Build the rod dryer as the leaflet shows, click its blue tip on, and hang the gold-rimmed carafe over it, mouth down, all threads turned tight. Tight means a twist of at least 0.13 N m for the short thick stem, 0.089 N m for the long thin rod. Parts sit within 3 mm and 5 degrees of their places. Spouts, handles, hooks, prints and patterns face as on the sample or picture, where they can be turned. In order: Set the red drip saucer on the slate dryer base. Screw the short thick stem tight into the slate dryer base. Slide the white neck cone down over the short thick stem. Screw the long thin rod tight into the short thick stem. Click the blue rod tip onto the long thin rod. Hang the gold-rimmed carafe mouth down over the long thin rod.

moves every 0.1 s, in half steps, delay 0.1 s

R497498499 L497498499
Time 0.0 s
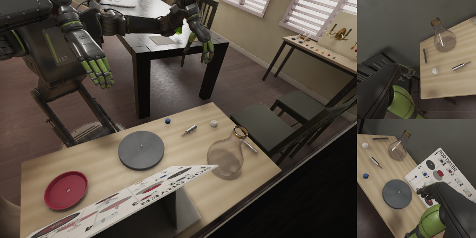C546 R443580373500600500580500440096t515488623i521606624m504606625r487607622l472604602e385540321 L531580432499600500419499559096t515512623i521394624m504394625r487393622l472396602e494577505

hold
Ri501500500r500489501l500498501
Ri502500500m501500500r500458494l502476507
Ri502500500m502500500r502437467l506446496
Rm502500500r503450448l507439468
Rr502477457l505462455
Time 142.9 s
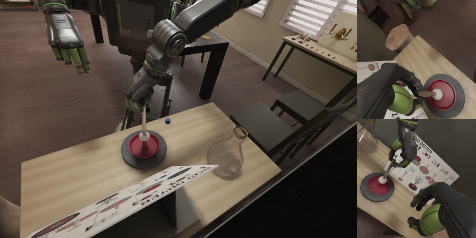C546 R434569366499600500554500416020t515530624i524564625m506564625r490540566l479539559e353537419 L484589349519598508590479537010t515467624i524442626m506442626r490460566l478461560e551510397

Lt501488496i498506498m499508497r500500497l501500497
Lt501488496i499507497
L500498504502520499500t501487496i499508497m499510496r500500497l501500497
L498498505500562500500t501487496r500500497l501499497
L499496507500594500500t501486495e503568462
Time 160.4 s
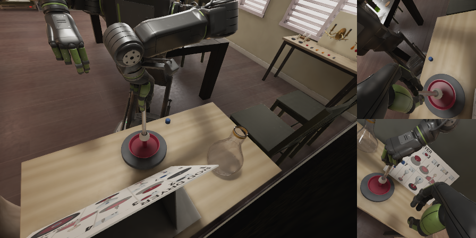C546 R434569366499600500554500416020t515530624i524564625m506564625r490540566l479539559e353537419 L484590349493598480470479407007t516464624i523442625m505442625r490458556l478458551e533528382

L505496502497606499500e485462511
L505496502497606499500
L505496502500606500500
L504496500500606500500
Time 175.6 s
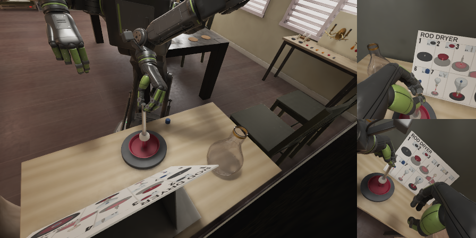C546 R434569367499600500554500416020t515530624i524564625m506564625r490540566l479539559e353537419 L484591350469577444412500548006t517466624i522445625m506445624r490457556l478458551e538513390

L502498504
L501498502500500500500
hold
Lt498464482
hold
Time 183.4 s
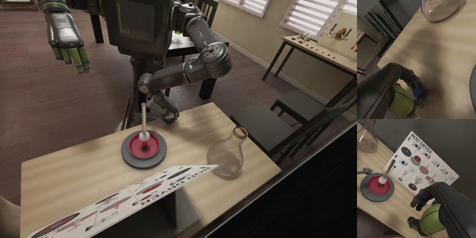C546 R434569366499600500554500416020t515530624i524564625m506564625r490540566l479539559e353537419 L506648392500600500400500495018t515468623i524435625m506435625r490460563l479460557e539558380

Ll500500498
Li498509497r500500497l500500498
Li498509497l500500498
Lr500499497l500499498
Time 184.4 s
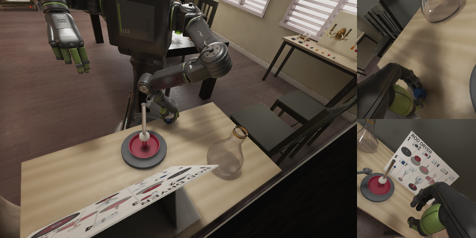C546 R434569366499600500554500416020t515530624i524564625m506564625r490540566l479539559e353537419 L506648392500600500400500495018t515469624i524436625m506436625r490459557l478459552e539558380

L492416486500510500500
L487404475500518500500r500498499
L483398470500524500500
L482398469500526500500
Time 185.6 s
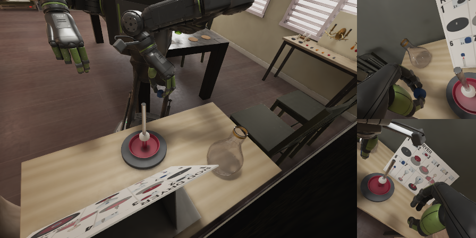C546 R434569367499600500554500416020t515530624i524564625m506564625r490540566l479539559e353537419 L493586367500600501410499544018t515469624i524436625m506436625r490457556l478458551e541513391

L461448423498526501500e467468510
L455472421498524501500e462488497
L465498439500518500500e468508486
L479516461500512500500
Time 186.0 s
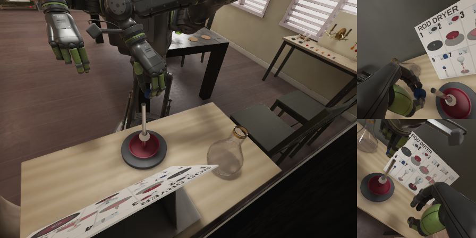C546 R434569366499600500554500416020t515530624i524564625m506564625r490540566l479539559e353537419 L485579352500600501419499558018t515469624i524436625m506436625r490457556l478458551e534509391

L492516482498506501500
hold
hold
hold
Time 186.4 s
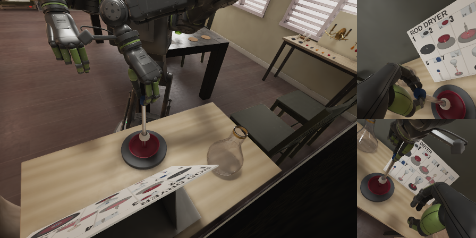C546 R434569366499600500554500416020t515530624i524564625m506564625r490540566l479539559e353537419 L484581349500600500420500560018t515469624i524436625m506436625r490457556l478458551e533511390

hold
hold
L501502502
L501504502
L500506504
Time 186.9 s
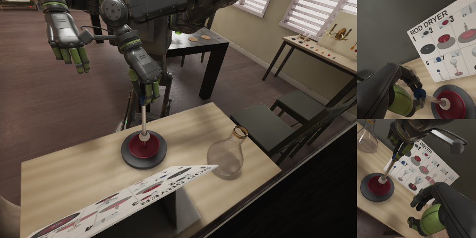C546 R434569366499600500554500416020t515530624i524564625m506564625r490540566l479539559e353537419 L484581349500600500420500560018t515469624i524436625m506436625r490457556l478458551e533511389

L500506504
L499506503
L501506502
L501506502
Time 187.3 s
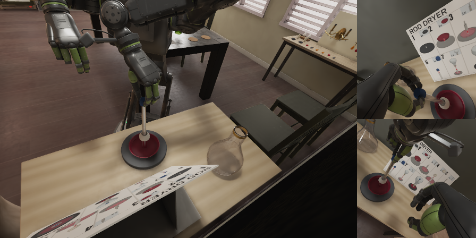C546 R434569366499600500554500416020t515530624i524564625m506564625r490540566l479539559e353537419 L483583349500600500420500560018t515469624i524436625m506436625r490457556l478458551e532512389

L501508502
L501508502
L501510502
L501498502
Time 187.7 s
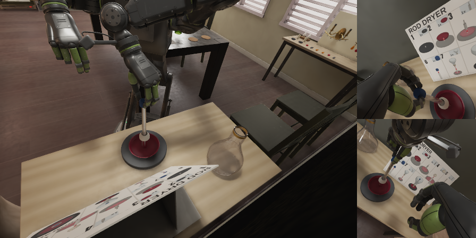C546 R434569367499600500554500416020t515530624i524564625m506564625r490540566l479539559e353537419 L483584349500600500420500560017t515469624i524436625m506436625r490457556l478458551e532512388

hold
hold
hold
hold
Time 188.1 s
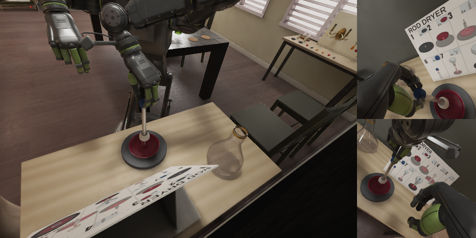C546 R434569366499600500554500416020t515530624i524564625m506564625r490540566l479539559e353537419 L483584349500600500420500560018t515469624i524436625m506436625r490457556l478458551e532512389

hold
Lt500490498i499505499m500506498
Lt500498500i500501500m500501500
Lt500502500i500498500m500498500
Lt500503500i500496500m500496500
Lt500503500i500496500m500496500
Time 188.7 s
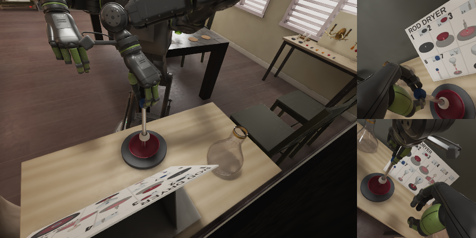C546 R434569366499600500554500416020t515530624i524564625m506564625r490540566l479539559e353537419 L483584349500600500420500560023t515471624i524434625m506434625r490457556l478458551e532512389

Lt500502500i500498500
L503498503t500503500i500499500r500501502l500500502
Lm500499500r500502506l501502505
L503490503t500502500i500499500r500502504l501504505
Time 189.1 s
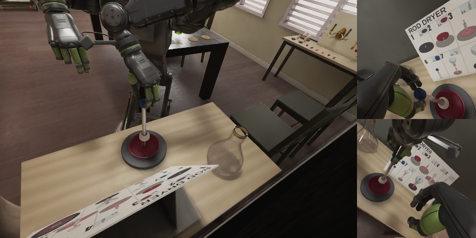C546 R434569366499600500554500416020t515530624i524564625m506564625r490540566l479539559e353537419 L483584349500600500420500560028t515474624i524432625m506431626r490457557l478458552e532512389

L503468503r500502506l501502505
L504458505t500501500r500501505l500500503
L503472503l500500503
hold
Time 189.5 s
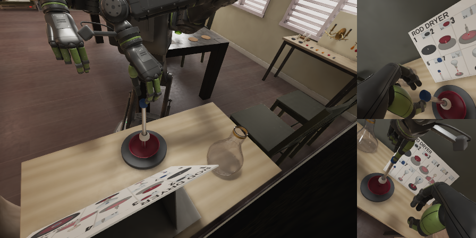C546 R434569367499600500554500416020t515530624i524564625m506564625r490540566l479539559e353537419 L484578349500600500420500560030t515475624i524431625m506430626r490460565l478460558e534510390

L501498502r500500501
Lt500496500i500504500m500506500r500500501
hold
Lt500496500i500505500m500506499
Lt500496500i500505500m500506499
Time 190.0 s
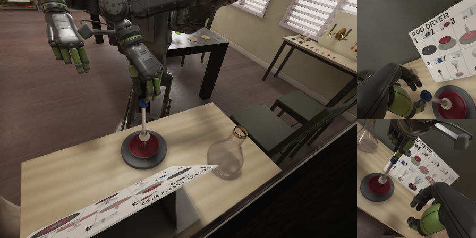C546 R434569366499600500554500416020t515530624i524564625m506564625r490540566l479539559e353537419 L484578349500600500420500560022t515472624i524434625m506436626r490460566l478461559e534510390

Li500505500m500505500
Lt500497500i500505500m500504500
Lt500497500i500505500m500504500
Lt500496500i500505500m500505500
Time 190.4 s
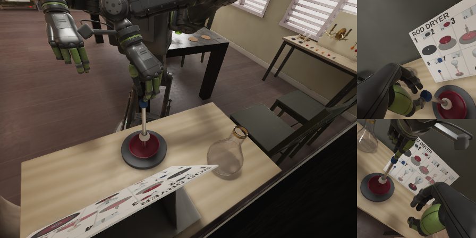C546 R434569366499600500554500416020t515530624i524564625m506564625r490540566l479539559e353537419 L484578349500600500420500560013t515469624i524440625m506441625r490460566l478461559e533510390

Lt500496500i500505500m500505500
Lt500496500i500505500m500505500
Lt500496500i500505500m500504500
Lt500496500i500504500m500503500
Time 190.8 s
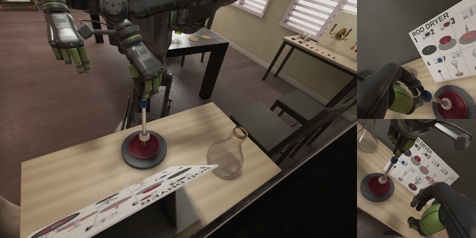C546 R434569366499600500554500416020t515530624i524564625m506564625r490540566l479539559e353537419 L484578349500600500420500560002t515464624i524446626m506447625r490460566l478461559e533510390

Lt500496500
Lt500496500
Lt500496500
Lt500496499i499503499m500502499
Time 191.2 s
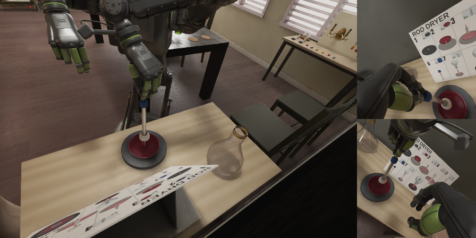C546 R434569366499600500554500416020t515530624i524564625m506564625r490540566l479539559e353537419 L484578349500600500420500560000t515460624i524449626m506449625r490460566l478461559e533510390

Lt501489496i498506498m499506497r500500497l501500498
Lt501488495i498507497
Lt500497499i499502499m500502499r500500497l501499497
L501500502r500500497l501500497
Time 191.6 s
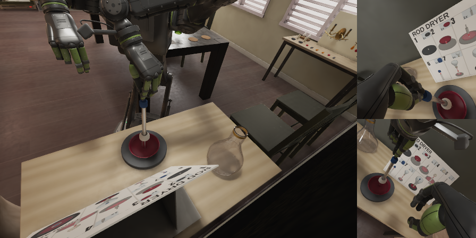C546 R434569366499600500554500416020t515530624i524564625m506564625r490540566l479539559e353537419 L484578349500600500420500560000t515458624i524450625m506451625r490460563l479461557e533510390

L501504502r500500497l500500498
L501508502r500499498l500499498
L501510502
L501510502
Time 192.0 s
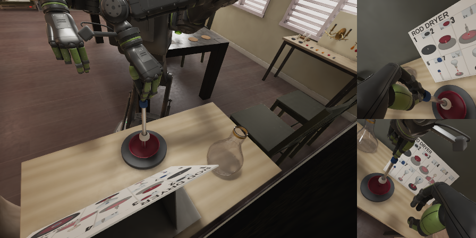C546 R434569366499600500554500416020t515530624i524564625m506564625r490540566l479539559e353537419 L484580349500600500420500560000t515459624i523450625m507450625r490459560l479460554e533511390

L501510502
L502512504t501491497i499504498m499504498l500500501
L502516504t502484494i498508497m499507497r500499499l500500499
L503518503t502481492i498509496m499508496r500499498
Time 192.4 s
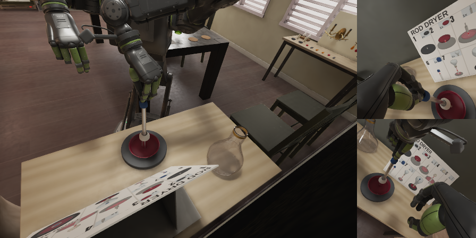C546 R434569367499600500554500416020t515530624i524564625m506564625r490540566l479539559e353537419 L484581349500600499420500560000t515458624i523451625m506451624r490459560l478459555e533511389

L503522503r500499497l500499498
L503522501l500499498
L501524502r499499498l500499498
L503526501
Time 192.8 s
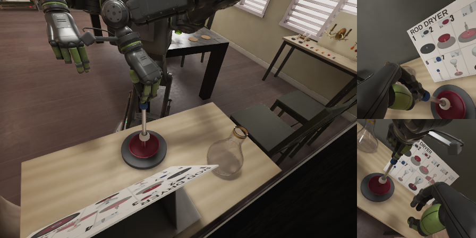C546 R434569367499600500554500416020t515530624i524564625m506564625r490540566l479539559e353537419 L484582349499600499420500560000t515457624i524451625m506452624r490458558l478458552e533512389

Lr500499499
L503528501m499507496
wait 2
L503512501
L503498501t502483493
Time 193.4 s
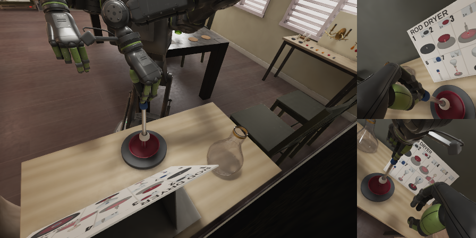C546 R434569367499600500554500416020t515530624i524564625m506564625r490540566l479539559e353537419 L484582349499600499420500560000t515457623i524451625m506452624r490457556l478458551e533512389

L503484501t501490496i498503499m500502498r500501501l501501501
L501474502t501502499i500494500m500493500r500502506l501502505
L501476506t500511501i500488501m501487501r500502508l500501505
Lt500512501i501488501m500488501r500501504l500501504
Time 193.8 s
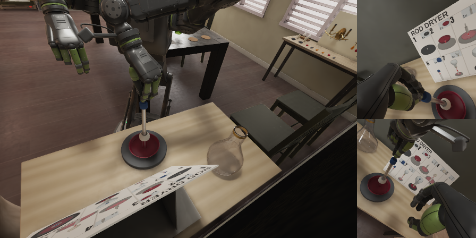C546 R434569366499600500554500416020t515530624i524564625m506564625r490540566l479539559e353537419 L484579349500600500420500560000t515459623i524446625m506445624r490459562l479460555e534510390

Li500492500r500500502
Lr500500502l500500502
Ll500500502
hold
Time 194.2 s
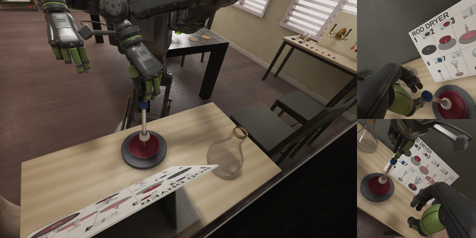C546 R434569366499600500554500416020t515530624i524564625m506564625r490540566l479539559e353537419 L484579349500600500420500560016t515469624i524438625m506438625r490459564l478460558e534510390

L501492502r500501501
L502480504
L502478504l501501501
L501488502
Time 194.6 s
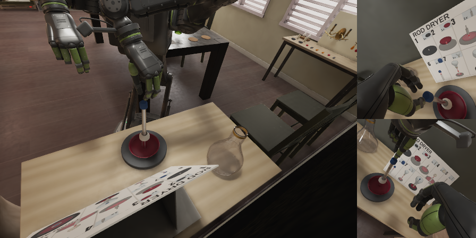C546 R434569366499600500554500416020t515530624i524564625m506564625r490540566l479539559e353537419 L484576350500600500420500560016t515469624i524438625m506438625r490460566l478461559e534509391

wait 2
L501498502
Lt500501500i500498501
Lt499510502i500487503m500493502r500501505l500500501
Lt499525503i499474503m500479503r499498527l501502514
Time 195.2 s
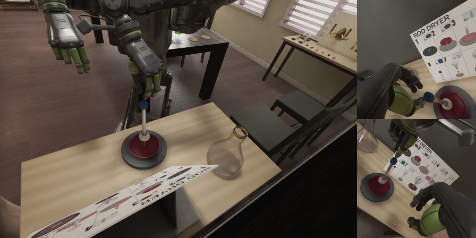C546 R434569366499600500554500416020t515530624i524564625m506564625r490540566l479539559e353537419 L484576349500600500420500560018t515469624i524436626m506437625r490460566l479461560e534509391

Lt500536500i498464499m499468502r496472550l499490538
Lt501533497i497473497m498469500r496443548l494458546
Li498483496m498478498r498444527l491438528
Lm499487497r501461506l494447504
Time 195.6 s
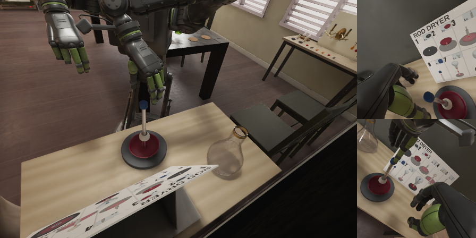C546 R434569366499600500554500416020t515530624i524564625m506564625r490540566l479539559e353537419 L484576349500600500420500560091t515507625i521399626m505403628r486422622l476437607e534509391

Lr501482498l499477495
Lr500491498l501492496
Ll500495498
Lr500498500l500497499
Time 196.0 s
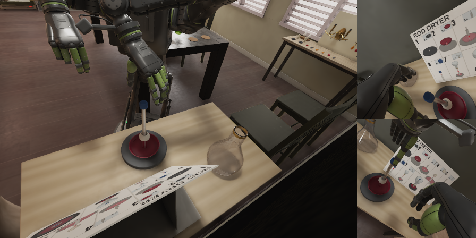C546 R434569366499600500554500416020t515530624i524564625m506564625r490540566l479539559e353537419 L484576349500600500420500560096t515512623i521394624m504394625r487394622l472399604e534509391

Ll500498499
L503500503503500501500
L508510508508498503500
L513524514514494507500e511512495
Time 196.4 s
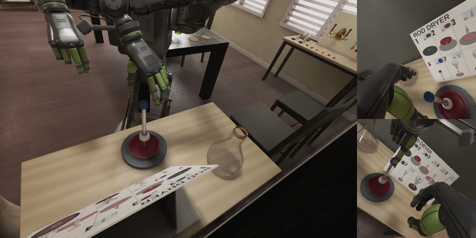C546 R434569366499600500554500416020t515530624i524564625m506564625r490540566l479539559e353537419 L484576350499600502420498560096t515512623i521394624m504394625r487393622l472396602e534509391

L517538525524488509500e519518494
L523550534532486514500e528530490
L526560545541482519500e541542489
L526564556550478524500e549550492
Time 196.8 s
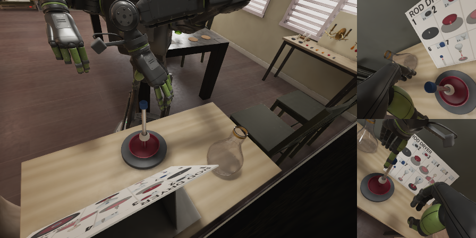C546 R434569366499600500554500416020t515530624i524564625m506564625r490540566l479539559e353537419 L488585356489597521416480551096t515512623i521394624m504394625r487393622l472396602e539513390

L526566565556472528500e554558494
L523562573560468533500e563568499
L518554577563464536500e566570506
L513544577567458539500e567572515
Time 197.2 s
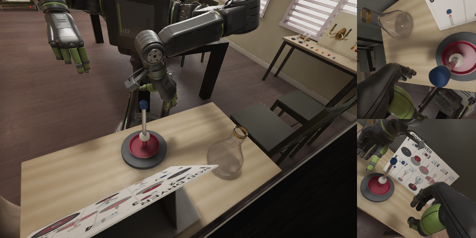C546 R434569366499600500554500416020t515530624i524564625m506564625r490540566l479539559e353537419 L492600374456570556419442509096t515512623i521394624m504394625r487393622l472396602e555529389

L509532572568452542500e569574523
L510520563569444544500e574576536
L512508547567438545500e575574548
L516500528565434544500e570566557
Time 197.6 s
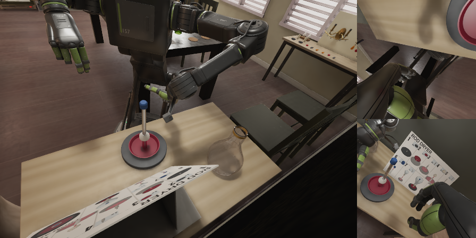C546 R434569366499600500554500416020t515530624i524564625m506564625r490540566l479539559e353537419 L492604387417520552450431448096t515512623i521394624m504394625r487393622l472396602e571545397

L525498509561428541500
L539498490558424538500
L557502476554420535500
L576508463549418529500
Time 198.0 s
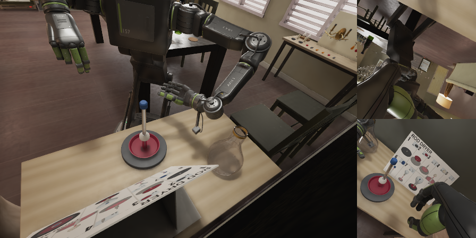C546 R434569366499600500554500416020t515530624i524564625m506564625r490540566l479539559e353537419 L501602383402480498511457410096t515512623i521394624m504394625r487393622l472396602e585556414

L594516460544418522500
L608522462540420518500
L620528470536422513500
L628530480532426508500
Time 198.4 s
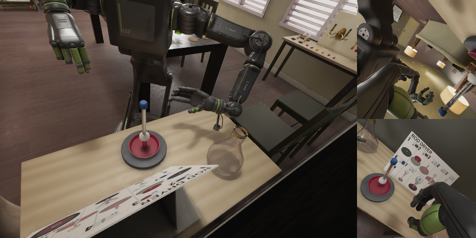C546 R434569366499600500554500416020t515530624i524564625m506564625r490540566l479539559e353537419 L525608373426478437566489426096t515512623i521394624m504394625r487393622l472396602e594557433

L631530490528432505500
L628528499524438500500
L619522508519444498500
L606516513516452497500
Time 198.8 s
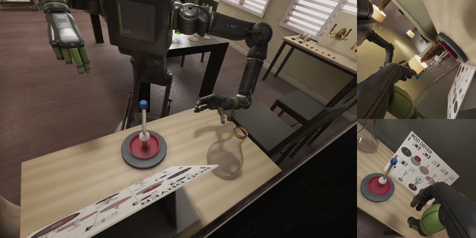C546 R434569366499600500554500416020t515530624i524564625m506564625r490540566l479539559e353537419 L555614371464491407593500464096t515512623i521394624m504394625r487393622l472396602e597553447

L588512517514462496500
L568508516510470498500
L547504513506480498500
L525500509504490498500
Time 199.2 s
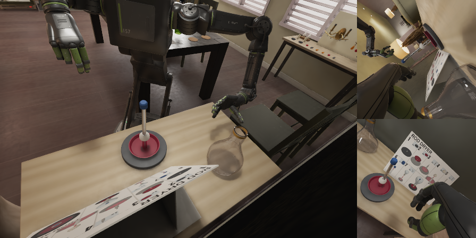C546 R434569366499600500554500416020t515530624i524564625m506564625r490540566l479539559e353537419 L571617374486499401599500486096t515512623i521394624m504394625r487393622l472396602e597549454

L508498503502496499500
hold
hold
hold
hold
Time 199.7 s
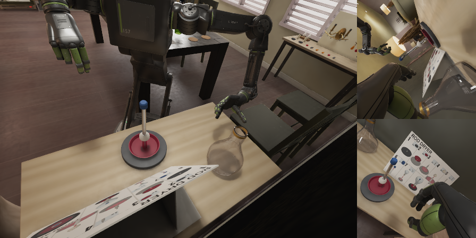C546 R434569366499600500554500416020t515530624i524564625m506564625r490540566l479539559e353537419 L573617374488500401599500488096t515512623i521394624m504394625r487393622l472396602e597549454

hold
hold
L496496502
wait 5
L496498480t500490502i500505501m500506500r500506500l500504502
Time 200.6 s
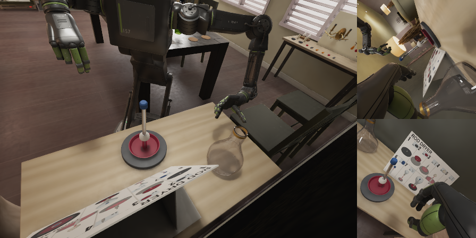C546 R434569366499600500554500416020t515530624i524564625m506564625r490540566l479539559e353537419 L573617374488500401599500488096t515512623i521394624m504394625r487393622l472396602e597549455

L492498456t500489502i500512501m500512500r500512500l500509505
L488498438i500507501m500511500r500511500
L489498433t500495500i500504500m500505500r500504500
L493498442m500500501r500502500
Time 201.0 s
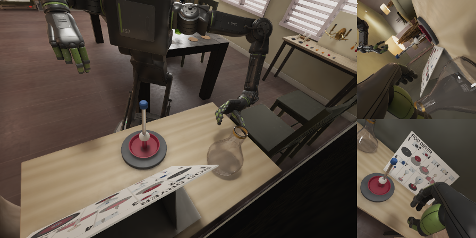C546 R434569366499600500554500416020t515530624i524564625m506564625r490540566l479539559e353537419 L571617364488500401599500488082t516502625i521404626m504405625r487405622l472404607e597551450

L494496455t500491500i500505500m500501500
L494496476t500497500i500501500m500502500
Lt500502500
Li500499500
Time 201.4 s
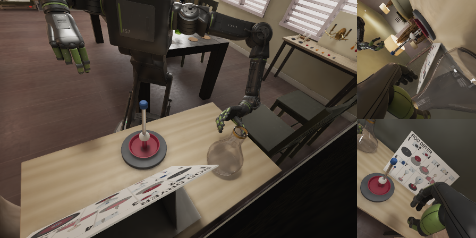C546 R434569366499600500554500416020t515530624i524564625m506564625r490540566l479539559e353537419 L570617356488500401599500488076t515497625i521406626m504406625r487405622l472405607e596554444

hold
hold
hold
L496498486t500498500r500504500l500503501
L494498472t500491501i500504501m500502500
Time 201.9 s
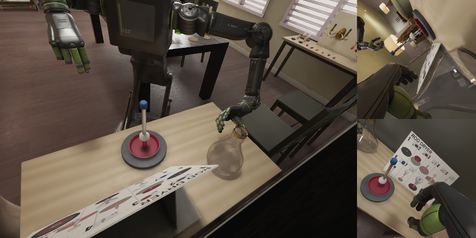C546 R434569366499600500554500416020t515530624i524564625m506564625r490540566l479539559e353537419 L570617355488500401599500488078t515500625i521406626m504406625r487406622l472406607e596554444

L493498464t500498500i500501500m500501500
L493498464t500491500i500505500m500503500
L491496465t500502499i500501499
L495496469t500496500i500501500m500503500
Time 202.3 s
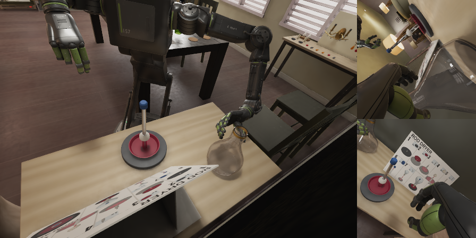C546 R434569366499600500554500416020t515530624i524564625m506564625r490540566l479539559e353537419 L569617346488500401599500488068t515492625i521411626m504409625r488409622l472408608e595557438

L497496482t500504500i500499500m500501500
hold
hold
hold
hold
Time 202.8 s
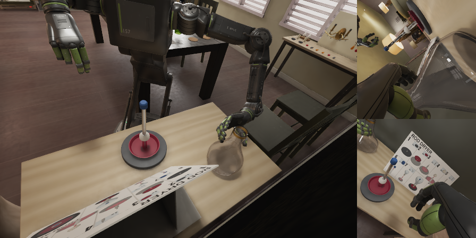C546 R434569366499600500554500416020t515530624i524564625m506564625r490540566l479539559e353537419 L569617344488500401599500488071t515496625i521410626m504410625r488409622l472408608e595557437

hold
Lt500497500i500503500m500505500r500505500l500509501
hold
Lt500497500i500503500m500505500r500505500l500507501
Lt500497500i500504500m500505500r500505500l500506500
Lt500497500m500505500r500505500l500505500
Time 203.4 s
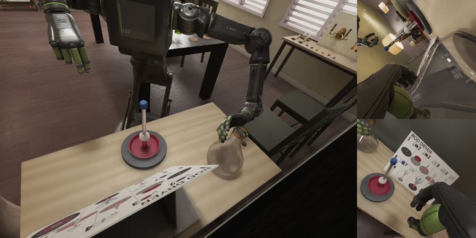C546 R434569366499600500554500416020t515530624i524564625m506564625r490540566l479539559e353537419 L569617344488500401599500488064t515493625i521413626m504415625r488415622l472417609e595557437

Lt500497500i500504500m500505500r500505500l500505500
Lt500497500i500504500m500505500r500505500l500505500
Lt500496500i500504500m500505500r500505500l500505500
Li500504500m500505500r500505500l500505500
